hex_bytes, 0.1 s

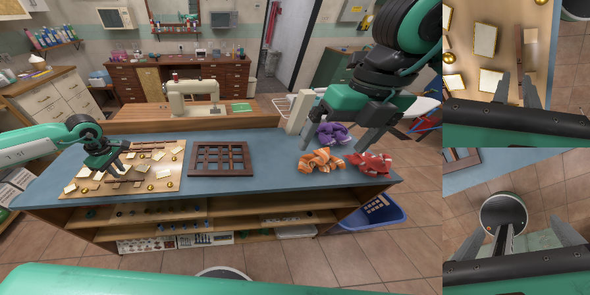R 239 215 233, 0 100 0, 100 0 -6, 110. L -399 466 351, 0 100 0, -17 0 -99, 21. Base. Camera 530, 0 69 72, 100 0 0

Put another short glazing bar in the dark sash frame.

80080080080080080000075E82981A800809748CE8800800800
